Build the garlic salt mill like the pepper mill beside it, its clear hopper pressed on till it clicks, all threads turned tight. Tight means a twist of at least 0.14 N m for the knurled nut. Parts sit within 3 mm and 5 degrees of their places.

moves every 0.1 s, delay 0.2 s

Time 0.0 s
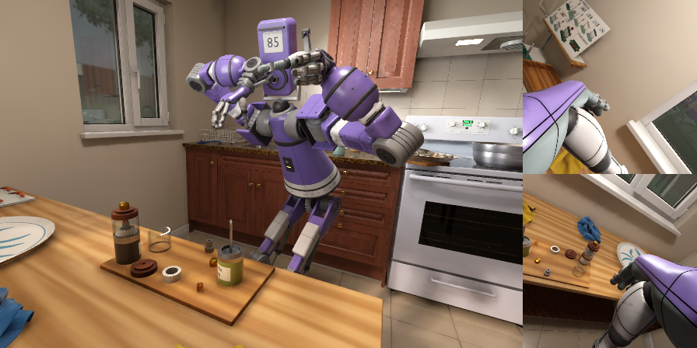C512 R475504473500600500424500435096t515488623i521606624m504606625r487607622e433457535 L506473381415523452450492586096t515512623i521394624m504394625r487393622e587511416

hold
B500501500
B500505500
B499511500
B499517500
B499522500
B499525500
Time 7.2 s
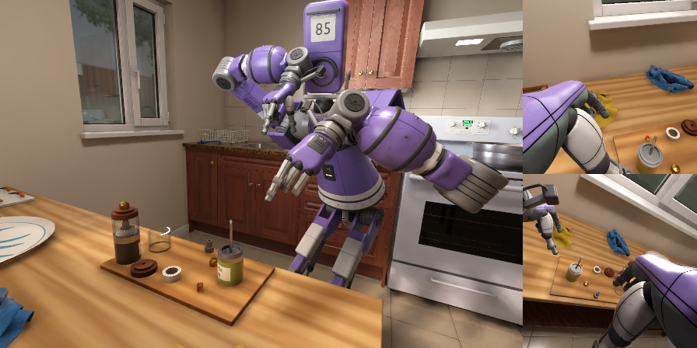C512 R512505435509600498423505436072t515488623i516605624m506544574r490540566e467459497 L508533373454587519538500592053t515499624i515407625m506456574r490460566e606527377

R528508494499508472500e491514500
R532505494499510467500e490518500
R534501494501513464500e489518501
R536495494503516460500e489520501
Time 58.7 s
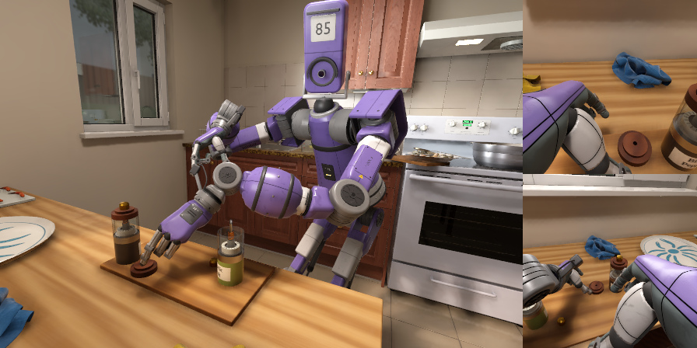C512 R463534430524587457413500451052t515500624i515593626m507543574r490540566e454529527 L443572381447583517530500595052t515499624i515407625m506456574r490460566e551547398

R499500500 L485514503t500498500i500503500
L485514503
L488513503
L490513502
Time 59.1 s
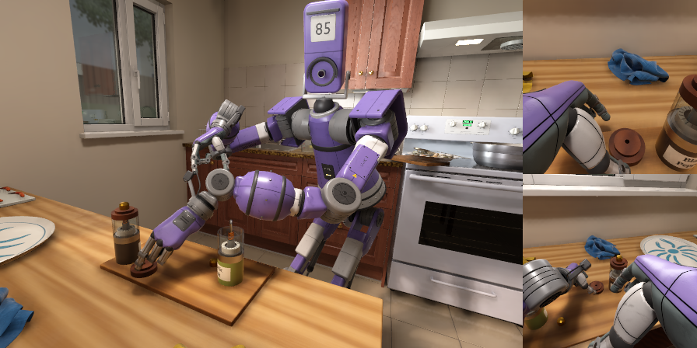C512 R463534430524587457413500451052t515500624i515593626m507543574r490540566e454529527 L437578383447583517530500595046t515495625i515412625m506456574r490460566e545546403

L492512502
L493510502
L497506501
hold
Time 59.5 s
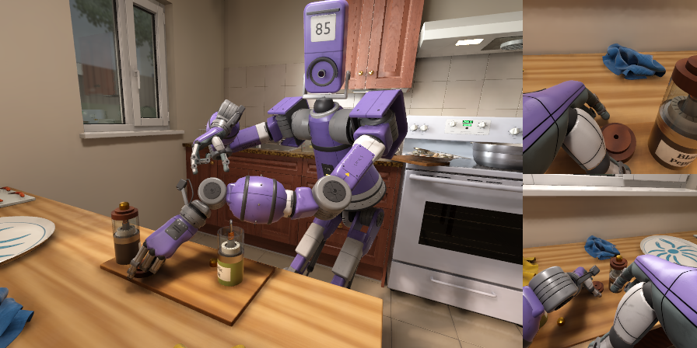C512 R463534430524587457413500451052t515500624i515593626m507543574r490540566e454529527 L433583383447583517530500595048t515496624i515411625m506456574r490460566e542546406

hold
L500500500
Lt500497500i500504500
L499500500500500499500t500491500i500510500
Lt500488500i500513500
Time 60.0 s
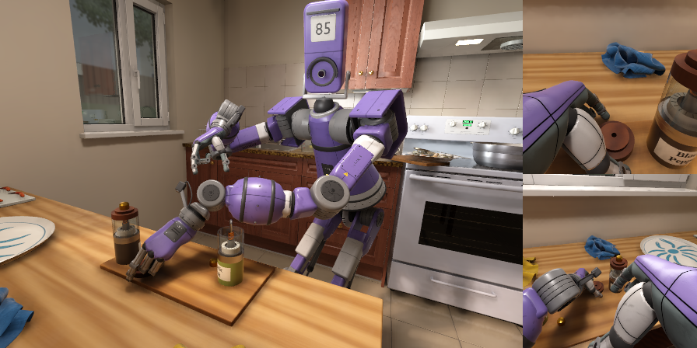C512 R463534430524587457413500451052t515500624i515593626m507543574r490540566e454529527 L433583384447583517530500595048t515496624i515411625m506456574r490460566e542546406

L499500500t500488500i500506500
L500500500500499500500t500501500i500501500
Lt500497500i500505500
Lt500493499i501512499m500500497r500500497
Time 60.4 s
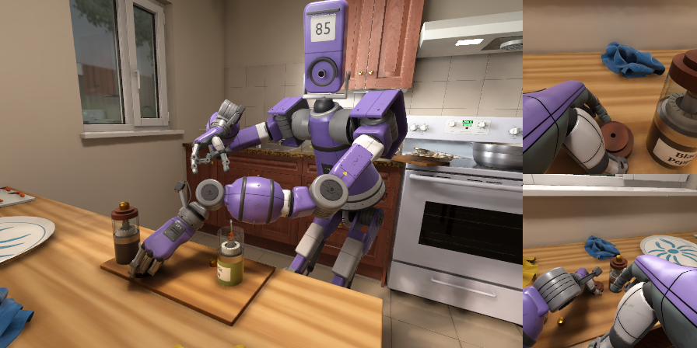C512 R463534430524587457413500451052t515500624i515593626m507543574r490540566e454529527 L433583384448584516529500596035t515488624i515419625m506456574r490460566e541546407

Lt500486498i501515498
Lm500500497r500500497
Lt501484498i501515498m500500497r500500497
L500499500m500500497r500500497
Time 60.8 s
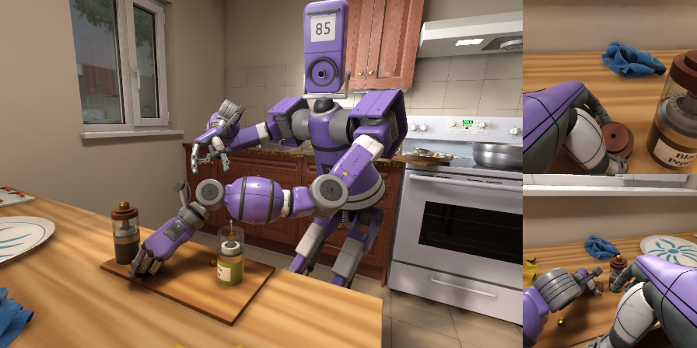C512 R463534430524587457413500451052t515500624i515593626m507543574r490540566e454529527 L433583384448584516529500596034t515488624i515422625m506456571r490460563e541546407

L500493500m500500497
L499484499m500500497r500500497e500493493
L499471499
L501461500m500500497r500499497
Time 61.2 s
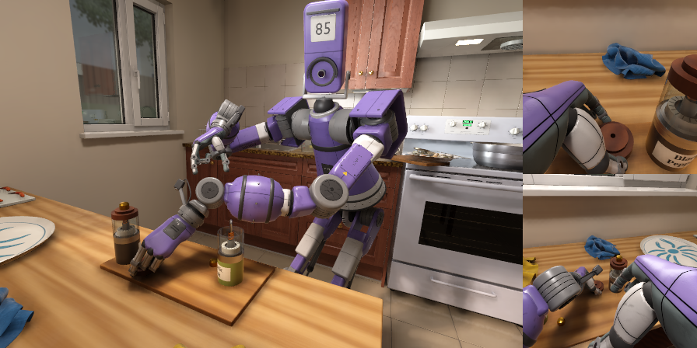C512 R463534430524587457413500451052t515500624i515593626m507543574r490540566e454529527 L433581384448584516529500596033t515487624i515422625m506456568r490460560e541545406

L506457500
L513457498m500500497
L523465497m500499498r500499499
L533473496e525500479
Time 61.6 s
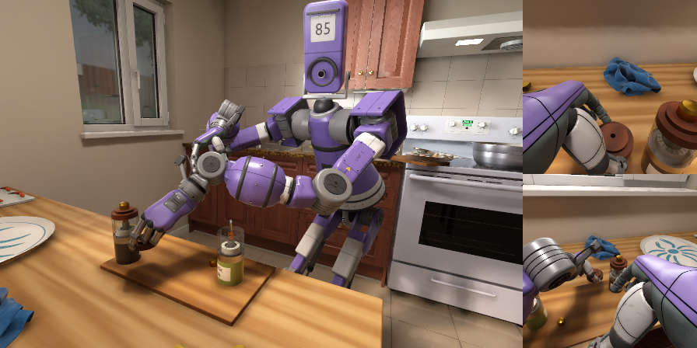C512 R463534430524587457413500451052t515500624i515593626m507543574r490540566e454529527 L436562383448584516529500596033t515487624i515422625m506456564r490459557e542540401

L540480495
L543485495r499499499
L543488495
L544488495
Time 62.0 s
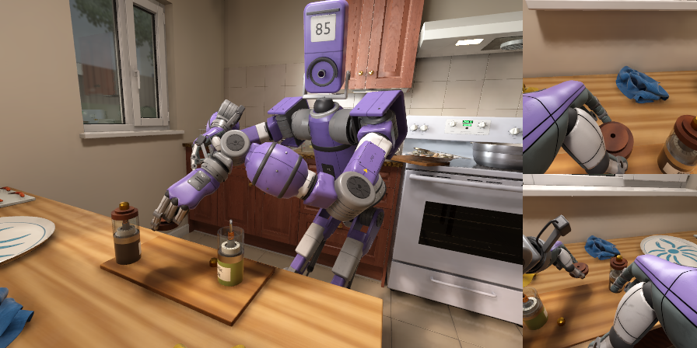C512 R463534430524587457413500451052t515500624i515593626m507543574r490540566e454529527 L450553381447584516529500596034t515487624i515422625m506455563r490458556e551541394

L545487495
L543487495e536498486
L540490495e535496487
L535493495
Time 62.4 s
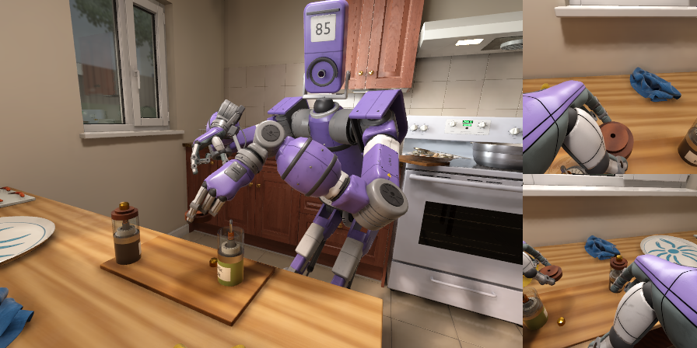C512 R463534430524587457413500451052t515500624i515593626m507543574r490540566e454529527 L469547379447584516529500596034t515487624i515422625m506455563r489457556e566543387

L526499497
L518504498
L509504499
hold
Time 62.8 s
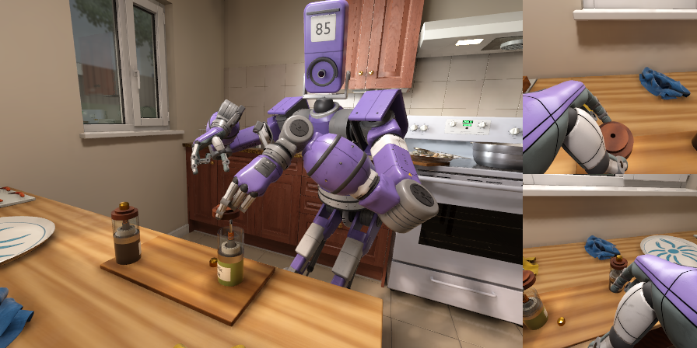C512 R463534430524587457413500451052t515501624i515593626m507543574r490540566e454529527 L482545378448584516529500596034t515487624i515422625m506455563r489457556e579542383

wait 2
L500500501
L501500501
L501500501
hold
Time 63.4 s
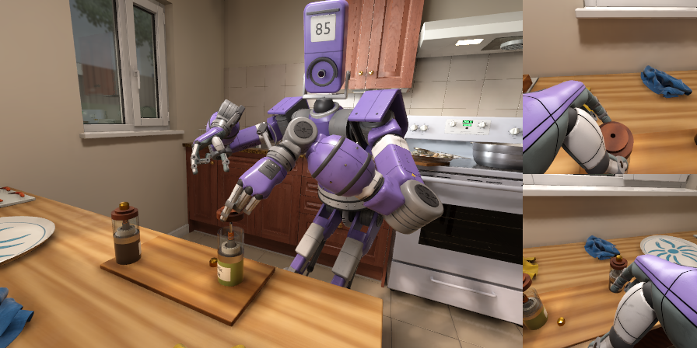C512 R463534430524587457413500451052t515500624i515593626m507543574r490540566e454529527 L484546377448584516529500596034t515487624i515422625m506455563r489457556e582543383

L500503500
L500505500
L500506500
L500506500
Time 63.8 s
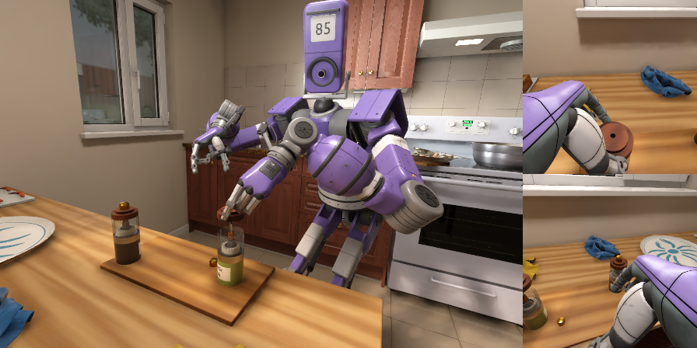C512 R463534430524587457413500451052t515500624i515593626m507543574r490540566e454529527 L484546378448584516529500596034t515487624i515422625m506455563r489457556e582543383

L500506500
L500506500
L500505500
L500505500
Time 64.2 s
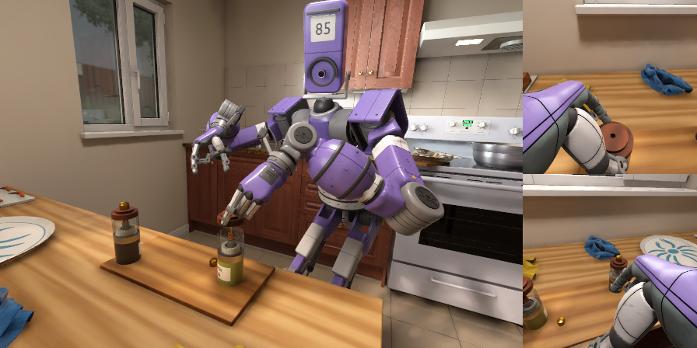C512 R463534430524587457413500451052t515500624i515593626m507543574r490540566e454529527 L484549378448584516529500596034t515487624i515422625m506455563r489457556e583544384

L500506500
L500506500
L500506500
L500505500
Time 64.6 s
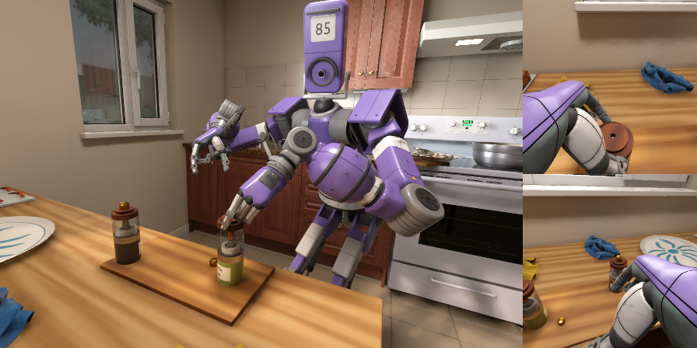C512 R463534430524587457413500451052t515500624i515593626m507543574r490540566e454529527 L484551378448584516529500596034t515487624i515422625m506455563r489457556e584545385

L500505500
L500505500
L500504500
hold
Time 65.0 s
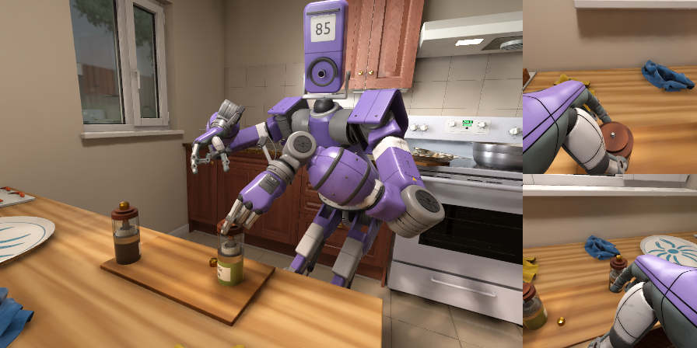C512 R463534430524587457413500451052t515500624i515593626m507543574r490540566e454529527 L484554378448584516529500596034t515487624i515422625m506455563r489457556e585547385

hold
R502507491502497502500t500506500i500496500 Lt501491500i501509499
R504514482505494504500t500511500i500491500 Lt500498500i500502500
R506521473507491507500t500513500i500489500 Lt500501500i500499500
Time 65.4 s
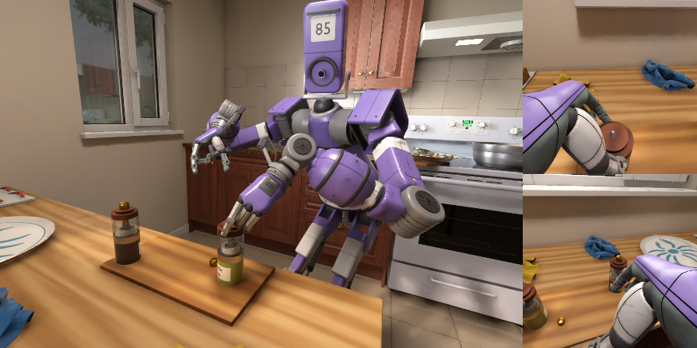C512 R463534430524587457413500451052t515500624i515593626m507543574r490540566e454529527 L484554378448584516529500596034t515487624i515422625m506455563r489457556e585547385

R507526467509489509500t500512500i500489500 Lt500501500i500498500
R508529464509488510500t500510500i500489500 Lt500502500i500498500
R509531462509488510500t500508499i500492499m500500499r500500499 L500500499500501501500t500502500i500497500
R508530463509489510500t500498500i500499500m499500500r500499500 L502497499501501503500t500507500i500492500m500501503r500501503
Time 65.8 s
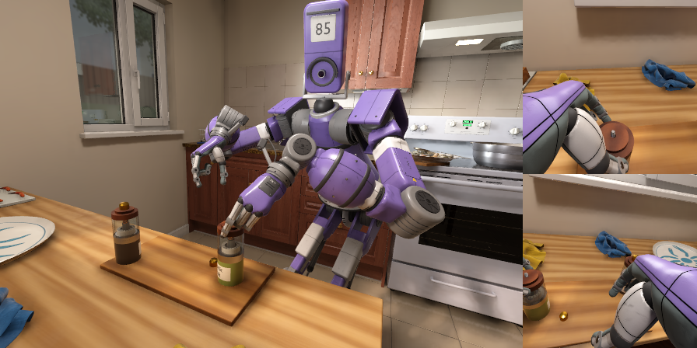C512 R465543420520593469420497440034t515513624i515582626m507543574r490540566e455531516 L484555378448584516529500596037t515489624i515420625m506455563r489457556e585547385

R509530463509488510500t500501500i500499500r500499500 L505493499502501506500t500510500i500488500m500501507r500501505
R509530466509488510500t500509499i501487498m500500499r500500499e511497465 L508491497504503510500t500508500m500502507r501501505
R508528470508489510500t500501500i500498500m500501500r500501500e512496469 L511492495505504514500m500500506r501501506
R505524478506492508500t500506499i500494499 L515496493506504516500m500500505r501501505
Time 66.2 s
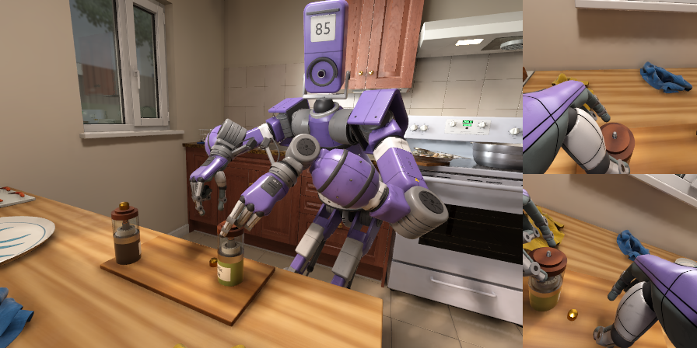C512 R468558402508599488435497424027t515518624i515576625m506543574r490540566e460532495 L485553377443580519531499595049t515497624i515410625m506456568r489458559e590547385

R503517488504495505500t500496501i499507501m500500501r500500501 L517502492507504517500r500501505
R502510496502497502500 L518509491507505518500
R500503499 L518513490506505517500e542496511
Ri500501500 L517515491506504516500e535495510
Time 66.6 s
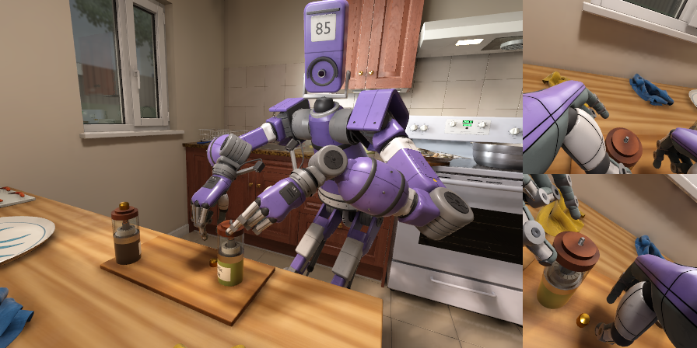C512 R470567394499600498444498417019t515523624i515570625m506544574r490541566e464531488 L490551375429565529536498593053t515500624i515407625m506457573r490459565e604548388

R500500500500500500500 L515516492506504516500e527495509
L509514495505503513500e516496505
L504510497503501509500
L501506499
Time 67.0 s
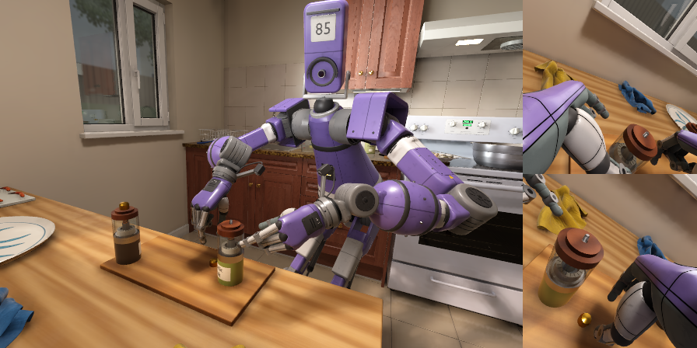C512 R470568394499600498444498417024t515520625i515574625m506543574r490540566e464532488 L497557372418542539543499590053t515500624i515407625m506457574r490460566e620546392

hold
hold
L500500500i500499500m500500501
Lt500503500i501496500m500499512r500501505
Lt500507500i504491500m499490532r499499525
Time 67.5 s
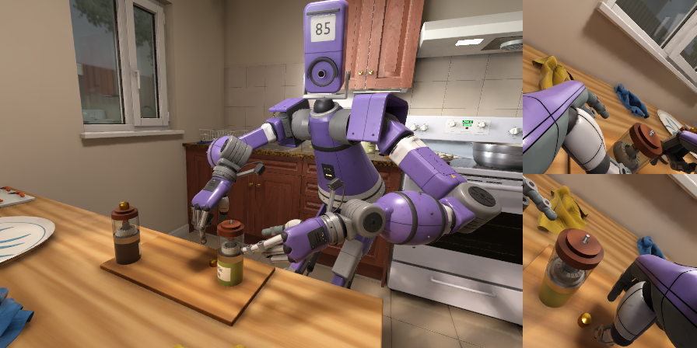C512 R470568394499600498445498417024t515519625i515574625m506543574r490540566e464532488 L498559371416534541544500590053t515500624i515407625m506457574r490460566e622546393

Lt500511499i505490499m498462547r498473550
Lt500510499i505492499m498440539r498446550
Lm499454521r498436530
Lm500473502r500462508
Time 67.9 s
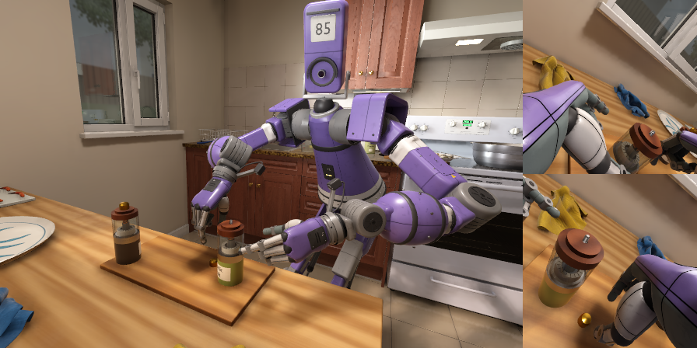C512 R470568394499600498444498417024t515519625i515574625m506543574r490540566e464532488 L498559371416534541544500590076t515508624i519398625m505437615r489451605e622545393

Lm500488499r500482498
Lm500492499r500492498
R500502500t500501500 L497501502t500491501i500504501m500505500r500501499
R501505499t500509499i500492499m500500499r500500499 L488503506m500505500
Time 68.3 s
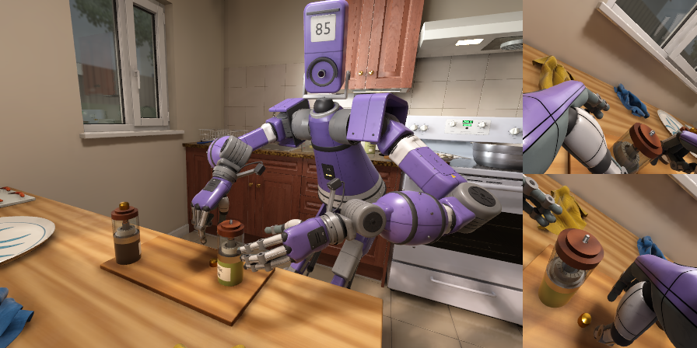C512 R470568394499600498444498417024t515519625i515574625m506543574r490540566e464532488 L498559371416535541544500590096t515512623i521394624m504396625r488398622e622545393

R502509498t500502500i500499500m500501500r500500499 L480504509t500491501i500505501m500505500r500505500
R502512497t500507499i500494499m500500499 L477505511t500494500i500506500m500505500r500505500
R502514497t500498500i500501500m500500501r500500501 L477504511t500494500r500505500
R502513497r500500501 L479503510501501500500t500494500i500504500m500505500r500505500
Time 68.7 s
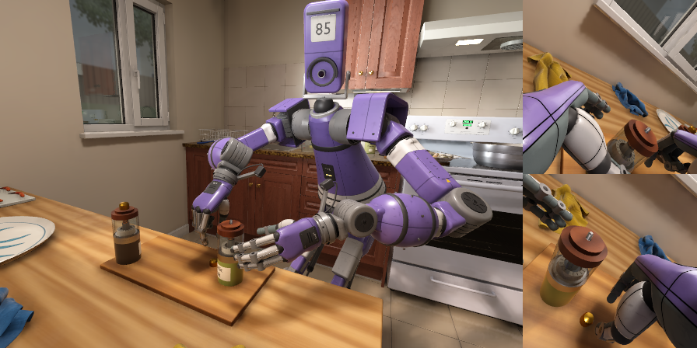C512 R471570394499600498444498417017t515524624i515570625m506543574r490540566e465533488 L494560373416535541544500590089t515503624i521399625m504400625r488400622e617550394

R502512498 L484501508t500493500i500505500m500505500r500505500
R501511498 L492500504500500500500t500493500i500505500m500505500r500505500
R501510499 Lt500494500m500505500r500505500
R501509499 Lt500495500i500505500m500505500r500505500
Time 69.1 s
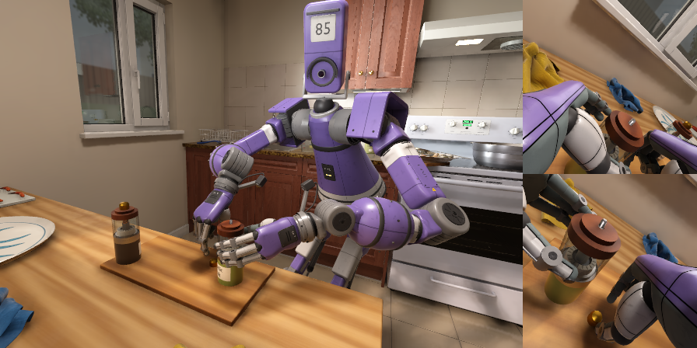C512 R471576392499600498444498417019t515523624i515571625m506543575r490540566e467536487 L484561378416534542545499589073t515495624i521407626m504407625r488407622e608557397

R500509499 Lt500495500i500505500m500505500r500505500
R500509500 Lt500496500i500505500m500505500r500505500
R500508500 Lt500496500i500505500m500505500r500505500
R499508500e500500500 Lt500501500i500505500m500505500r500505500
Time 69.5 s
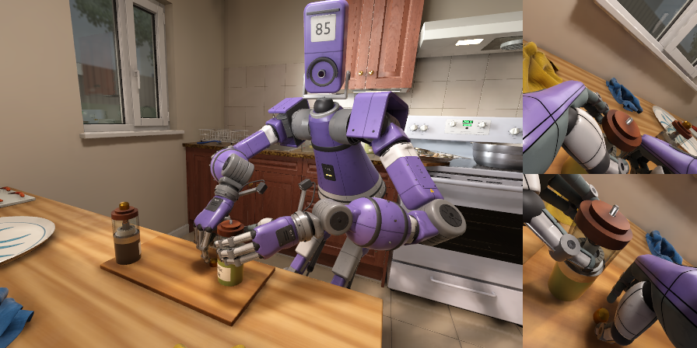C512 R472580392499600498445498417019t515523624i515571625m506543575r490540566e467537487 L484562378416534542544500590063t515490624i521412625m504413625r488412622e608557397

R499506500 Lt500502500i500505500m500505500r500505500
Li500505500m500505500r499505500
Li500505500m499500500r499505500
Li500505500m500499500r500505500
